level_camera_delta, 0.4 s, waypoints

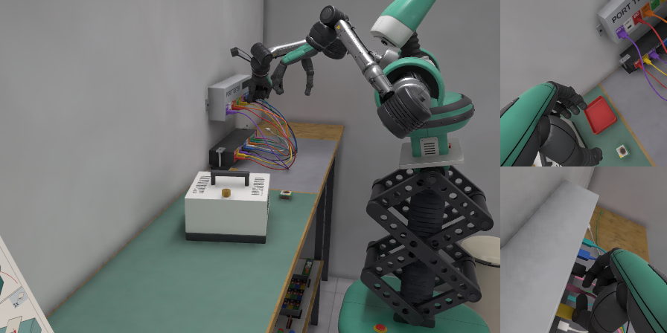R 5 351 1867, -28 96 3, 32 6 95, 3, tips 18 33 107, 18 60 107, 7 43 72, -10 40 65, -21 39 58. L 126 231 1439, 0 100 0, 95 0 -31, 61, tips 15 -9 125, 21 -85 126, 4 -85 125, -12 -86 122, -27 -87 110. Base. Camera 538, 0 30 95, 100 -1 0

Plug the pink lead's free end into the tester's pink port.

R512479499509500510501t500500500i500501501m500500502r500500501l500500501 L500500500500500500501t500500500i500501500m500500500r500500500l500500500 B500500500
